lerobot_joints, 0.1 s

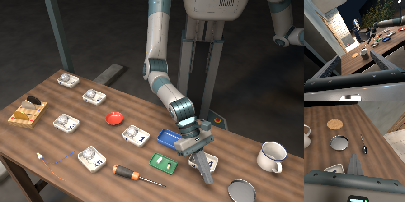R joints 31 4 -20 78 -154 66 -18, 776 -50 50, 54 40 -74, 60 -80 1, 0. L joints -24 25 50 128 -78 68 -69, 415 419 284, 80 -57 -19, -59 -73 -34, 128. Torso joints 812. Base. Camera 1244 -219 817, -75 -4 -67, -6 100 0
{"right_j1.pos": 31.3, "right_j2.pos": 3.9, "right_j3.pos": -20.0, "right_j4.pos": 78.2, "right_j5.pos": -153.7, "right_j6.pos": 66.0, "right_j7.pos": -18.5, "right_grip.pos": 0, "left_j1.pos": -24.5, "left_j2.pos": 24.9, "left_j3.pos": 50.3, "left_j4.pos": 128.4, "left_j5.pos": -77.9, "left_j6.pos": 67.8, "left_j7.pos": -68.7, "left_grip.pos": 100, "t1.pos": 812.1, "forward.pos": 0.0, "left.pos": 0.0, "turn_left.pos": 0.0}

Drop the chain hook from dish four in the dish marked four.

{"right_j1.pos": 33.5, "right_j2.pos": 6.8, "right_j3.pos": -20.2, "right_j4.pos": 84.1, "right_j5.pos": -146.0, "right_j6.pos": 74.9, "right_j7.pos": -23.5, "right_grip.pos": 0, "left_j1.pos": -24.5, "left_j2.pos": 25.0, "left_j3.pos": 50.3, "left_j4.pos": 128.5, "left_j5.pos": -77.9, "left_j6.pos": 67.8, "left_j7.pos": -68.5, "left_grip.pos": 100, "t1.pos": 811.2, "forward.pos": -0.1, "left.pos": 0.0, "turn_left.pos": 0.0}
